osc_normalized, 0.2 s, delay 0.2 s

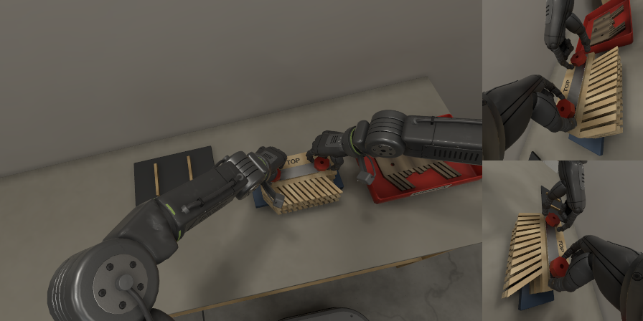R 554 -64 118, -1 -1 -100, 59 81 -1, 26, tips 13 12 105, 12 66 105, 6 36 57, -8 36 50, -19 35 45. L 555 54 118, 0 1 -100, -71 71 0, 27, tips 13 -12 104, 13 -66 106, 5 -37 57, -8 -34 50, -18 -33 46. Base. Camera 268 114 814, 44 2 -90, -19 -97 -11

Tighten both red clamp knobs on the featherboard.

[0.000, 0.000, 0.000, -0.010, 0.006, 0.558, 0.35, 0.000, 0.000, 0.000, 0.000, 0.000, 0.000, 0.000, 0.000, 0.012, 0.000, -0.007, 0.005, 0.003, -0.006, 0.010, 0.003, 0.002, 0.000, 0.007, -0.005, 0.579, 0.34, 0.000, 0.000, 0.000, 0.000, 0.000, 0.000, 0.000, 0.004, 0.009, 0.000, -0.004, 0.008, 0.000, 0.000, 0.000, 0.000, 0.000, 0.000]
